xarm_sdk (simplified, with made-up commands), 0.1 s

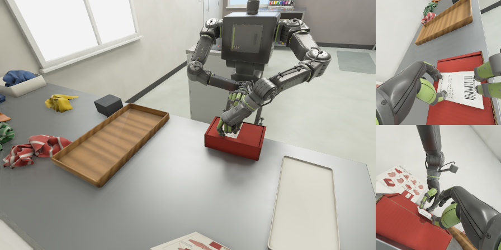R 506 89 975, 87 1 -49, 49 5 87, 32, tips 15 23 124, 24 70 125, 6 70 125, -10 41 66, -22 39 59. L 628 91 947, 1 -2 -100, -55 84 -2, 35, tips 17 -21 124, 24 -71 125, 7 -72 125, -10 -40 64, -21 -39 57. Base. Camera 1231 241 1450, -69 -40 -60, -46 89 -6
right.set_servo_cartesian([506.2, 88.8, 975.3, 119.6, 2.0, 92.0])
right.set_gripper_position(281)
right.move_thumb(14.7, 23.3, 124.3)
right.move_index(23.7, 69.9, 125.5)
right.move_middle(5.8, 70.2, 125.5)
right.move_ring(-10.1, 40.7, 65.6)
right.move_little(-21.7, 39.0, 59.3)
left.set_servo_cartesian([627.5, 91.4, 947.2, -179.1, -0.2, -146.8])
left.set_gripper_position(312)
left.move_thumb(17.5, -21.2, 123.9)
left.move_index(23.8, -71.0, 124.9)
left.move_middle(6.6, -71.8, 124.6)
left.move_ring(-9.6, -40.4, 63.5)
left.move_little(-20.9, -39.0, 57.4)
base.move(0.0, 0.0, 0.0)

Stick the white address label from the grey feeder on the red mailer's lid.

right.set_servo_cartesian([494.4, 61.6, 995.7, 121.1, 1.8, 92.6])
right.set_gripper_position(345)
right.move_thumb(14.7, 18.3, 124.3)
right.move_index(23.7, 74.9, 125.5)
right.move_middle(5.8, 75.2, 125.5)
right.move_ring(-10.2, 40.6, 65.1)
right.move_little(-21.4, 38.9, 59.3)
left.set_servo_cartesian([624.8, 94.2, 937.8, -179.6, -0.2, -146.9])
left.set_gripper_position(302)
left.move_thumb(15.2, -22.4, 124.0)
left.move_index(23.8, -71.3, 125.4)
left.move_middle(6.6, -71.8, 125.2)
left.move_ring(-9.6, -40.4, 63.3)
left.move_little(-20.6, -38.9, 57.2)
base.move(-0.1, -0.1, 0.0)
